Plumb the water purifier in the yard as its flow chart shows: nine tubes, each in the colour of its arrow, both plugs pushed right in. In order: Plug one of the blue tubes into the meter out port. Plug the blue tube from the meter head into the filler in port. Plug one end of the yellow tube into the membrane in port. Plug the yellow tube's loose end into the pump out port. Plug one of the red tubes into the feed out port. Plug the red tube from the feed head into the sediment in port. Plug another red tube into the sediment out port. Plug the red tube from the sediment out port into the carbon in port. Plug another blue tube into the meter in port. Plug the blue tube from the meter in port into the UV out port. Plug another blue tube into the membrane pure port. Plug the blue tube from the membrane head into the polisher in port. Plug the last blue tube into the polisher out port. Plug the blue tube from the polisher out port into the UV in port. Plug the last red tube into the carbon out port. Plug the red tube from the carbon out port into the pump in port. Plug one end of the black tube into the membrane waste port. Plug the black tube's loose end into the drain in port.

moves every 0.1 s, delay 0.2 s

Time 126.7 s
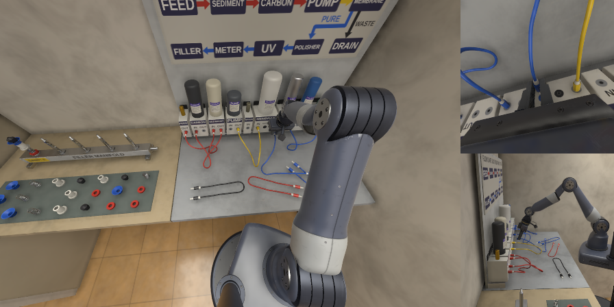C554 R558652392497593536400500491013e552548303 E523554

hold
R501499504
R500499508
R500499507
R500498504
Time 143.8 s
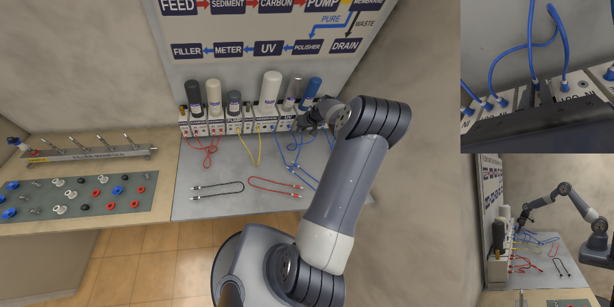C554 R593651399497593535400500492013e570557308 E523554

R499499509
R499499511501500500500
R499499512
R499499512
R499499513
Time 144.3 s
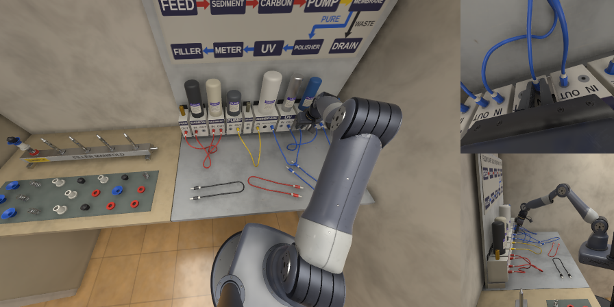C554 R593651403497594534400500492013e570560312 E523554

R499499516503500500500
R499499518
R499499519
R499499515
R499499514
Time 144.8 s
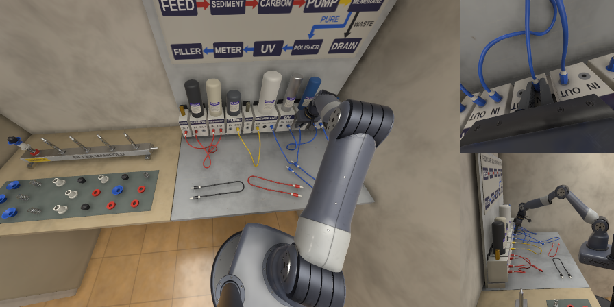C554 R593651405496594533400499491013e570563314 E523554

R499498508
R500498501504500499500
R500498499
R500498498
R499498498
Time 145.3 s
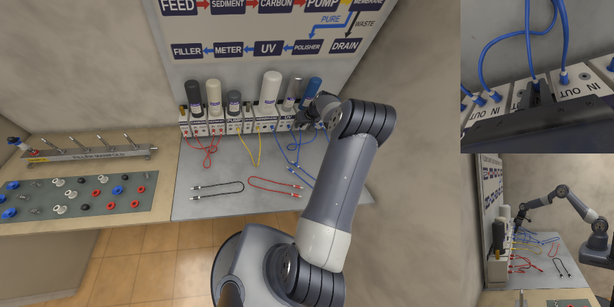C554 R593651404497594535400500492013e570561312 E523554

hold
hold
R499497498500500501515
hold
R500498498
hold
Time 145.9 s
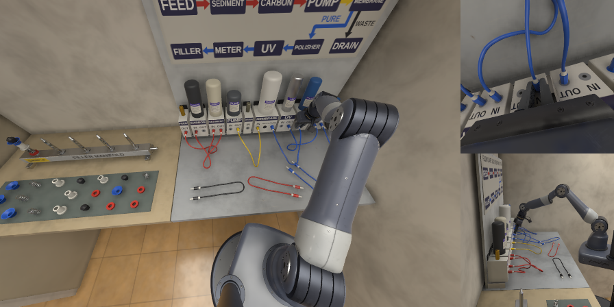C554 R593651404497594535400500491022e570560311 E523554

R501493495501499500500
R501479487
R500469473500495500500
R498469456500488500500
R496480443501484500503
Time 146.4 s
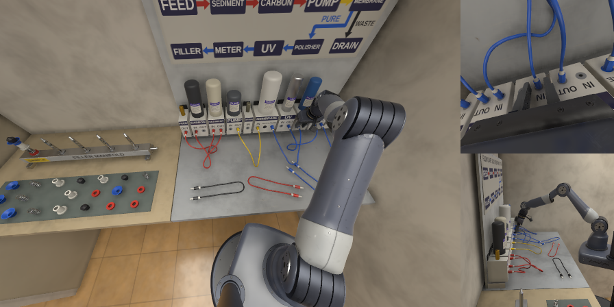C554 R593645400496593536401500490028e569553305 E523554

R493495437500482500500
R491509436500481501500
R491517436500481501500
R491526441500481500500
R490535450500480500500
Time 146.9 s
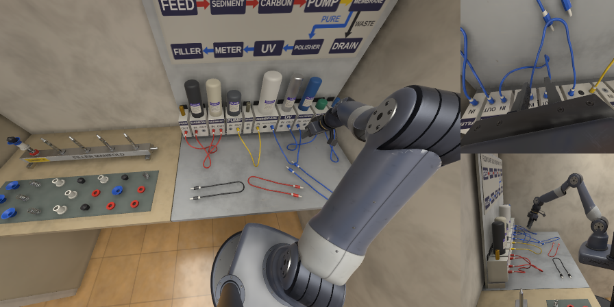C554 R590642368485593534409500459031e568538286 E523554

R492537465500484501500
R495533484500490501500
R497524495499495500500
R499510499
hold
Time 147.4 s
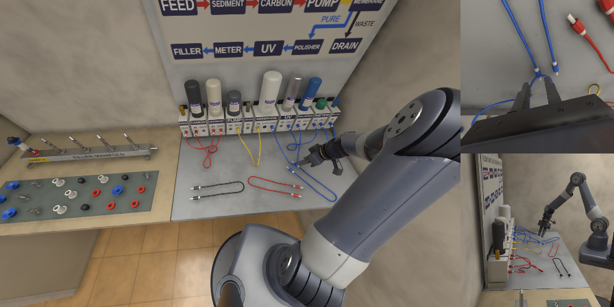C554 R586659350475593529423500436031e573541288 E523554

R500499499
hold
R500505500500500500493
R499514500500501499500
R498518499
R499516499
